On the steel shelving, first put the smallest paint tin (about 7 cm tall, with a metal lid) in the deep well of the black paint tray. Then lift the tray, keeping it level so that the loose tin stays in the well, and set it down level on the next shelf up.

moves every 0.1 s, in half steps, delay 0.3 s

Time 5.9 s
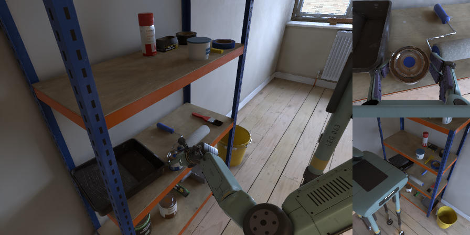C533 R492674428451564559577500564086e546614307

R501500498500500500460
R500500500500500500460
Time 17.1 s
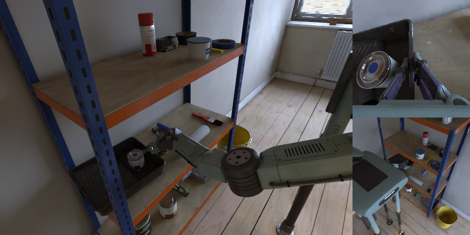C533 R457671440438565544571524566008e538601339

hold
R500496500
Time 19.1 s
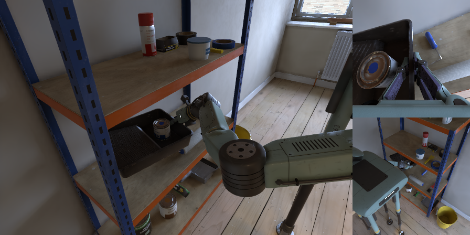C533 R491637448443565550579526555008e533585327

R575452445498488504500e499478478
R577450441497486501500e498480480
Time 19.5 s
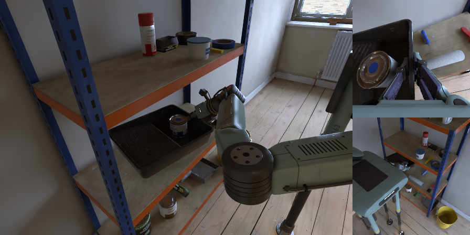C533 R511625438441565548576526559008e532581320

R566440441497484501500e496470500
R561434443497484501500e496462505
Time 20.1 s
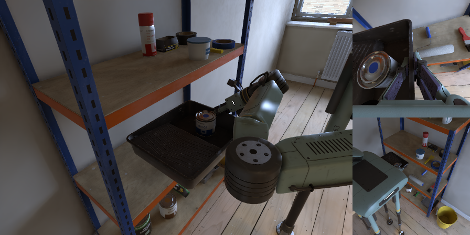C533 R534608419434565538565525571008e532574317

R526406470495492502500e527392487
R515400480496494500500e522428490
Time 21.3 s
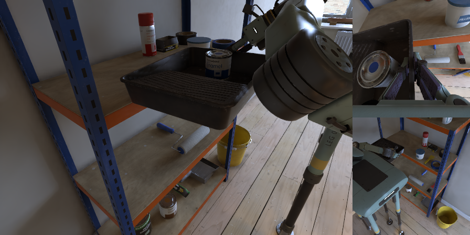C533 R534550413430565529557526578008e540530315

R416492565498504504500
R419502564e491516546
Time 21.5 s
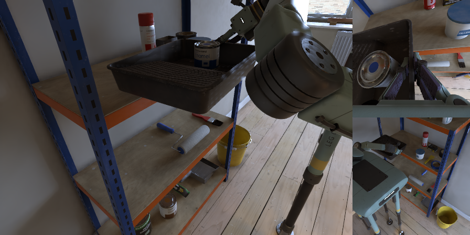C533 R526545419431566529558526577008e540531320

R419508564498502504500
R419512564498502504500
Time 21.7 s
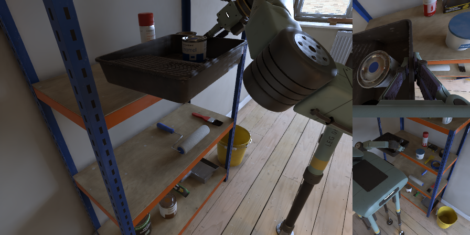C533 R518543426431566530558526577008e539530324

R421514560
R423514554498502504500
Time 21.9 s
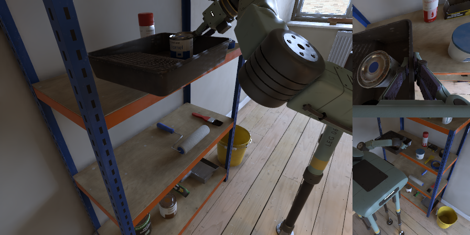C533 R509543433431566531560526576008e539532329

R426514553498504504500
R430514549498504504500
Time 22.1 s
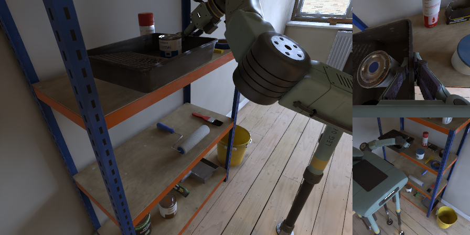C533 R500545440432566532560526575008e538534335

R434516544498504504500
R446518536
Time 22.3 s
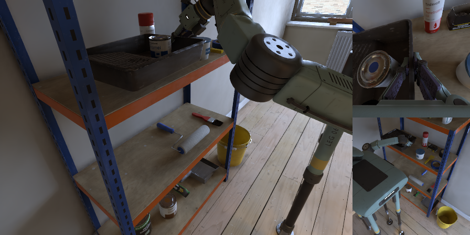C533 R491546446432566532561526575008e538535341

R460524529498502504500
R475528518
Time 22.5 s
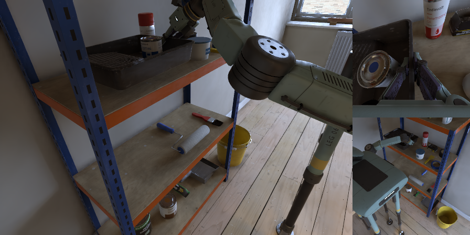C533 R484548451432566533562526574008e539537346

R485530509
R496528505499500502500
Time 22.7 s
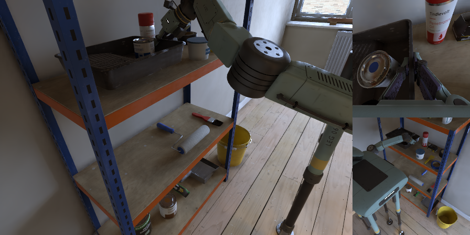C533 R477550455433566534563526573008e539539351

R502522501
R503512499
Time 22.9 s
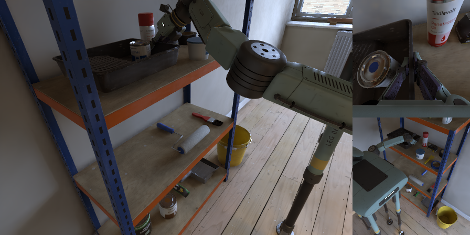C533 R474553457433565535563526573008e539541353

R500508500499500502522
hold
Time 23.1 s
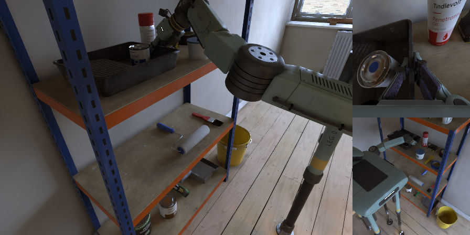C533 R473557458433565535563526573008e539543353

R501502498498500499500
hold
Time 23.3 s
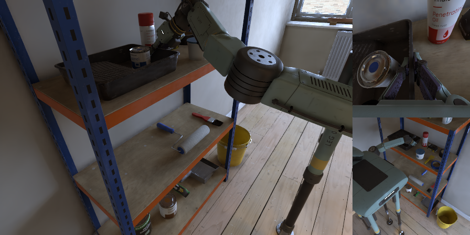C533 R473559458433565535563526573008e538544352

R500502500
hold
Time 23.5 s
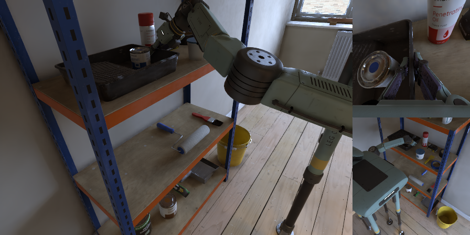C533 R473559458432565535563526573015e538544352

hold
hold
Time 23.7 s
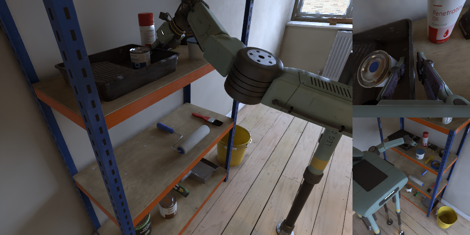C533 R473559458433565535563526573030e538544352

R503494499
R505486498
R509472495
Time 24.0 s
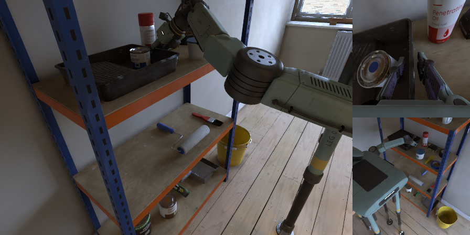C533 R473559458433565535563526573030e538544352

R514462493
R520450489
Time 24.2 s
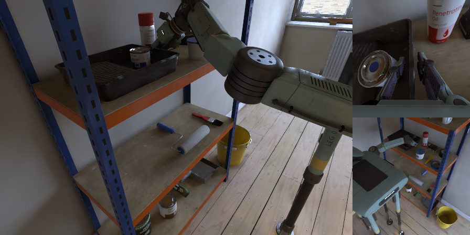C533 R474558458433565535563526573030e538544352

R526446485500500500540
R533444477500500500540
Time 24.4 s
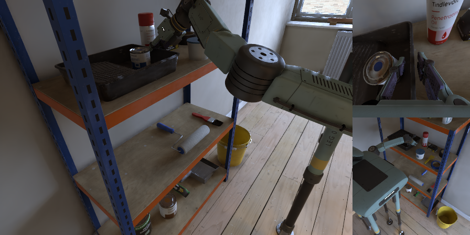C533 R475555457433565535563526573030e539542352

R541450470500500500540e502476475
R551458461500500500540e498482462
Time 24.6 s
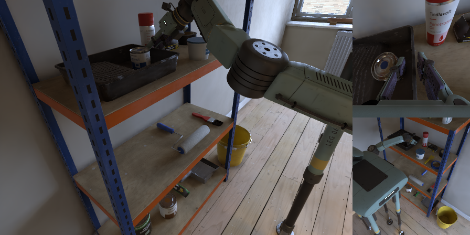C533 R477549456433565535563526573030e539540351

R556468454500500500539e497484455
R554474455e492500462
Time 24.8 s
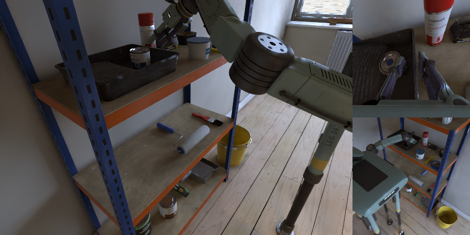C533 R481543453433565535563526573037e540536349

R549480462e492508473
R533488473e494504482
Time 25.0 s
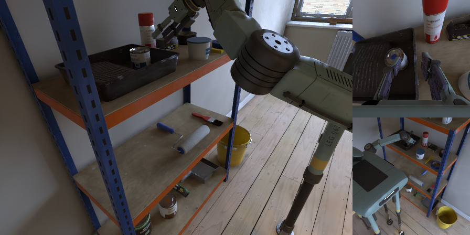C533 R487539448433565535563526573054e540534345

R520492483
R508496490
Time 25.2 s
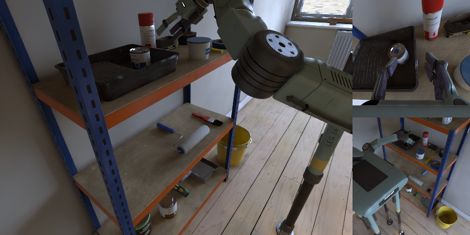C533 R493536444432565536563526573072e539534340

R503500497
hold
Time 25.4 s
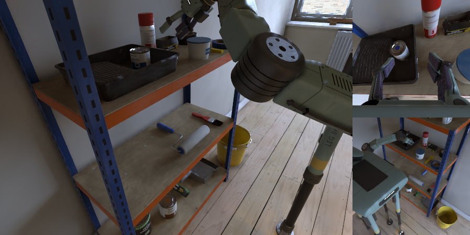C533 R496535441432565536563526573080e538535338

hold
hold
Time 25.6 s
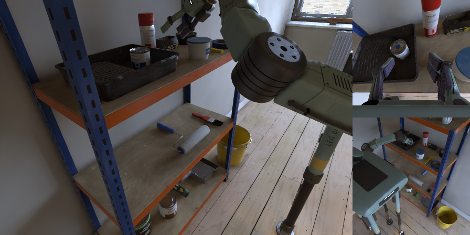C533 R496535440432565535563526573080e538534337

hold
hold
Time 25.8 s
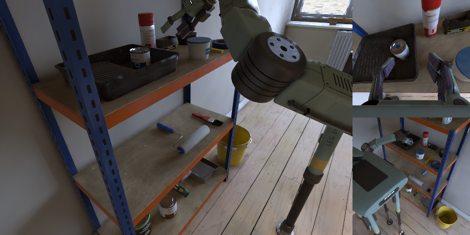C533 R497535440433565535563526573080e538534337

hold
hold
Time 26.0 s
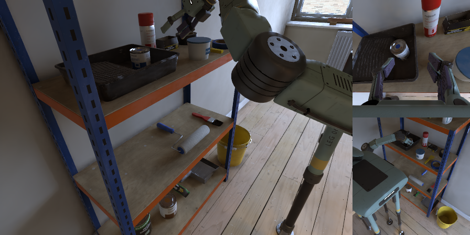C533 R497535440433565535563526573080e538534337

hold
hold
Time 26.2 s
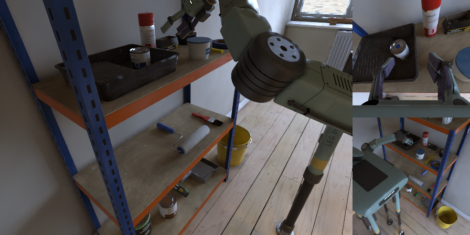C533 R497535440433565535563526573080e538534337

hold
hold
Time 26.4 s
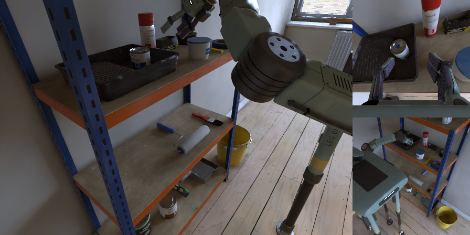C533 R497535440433565535563526573080e538534337

done
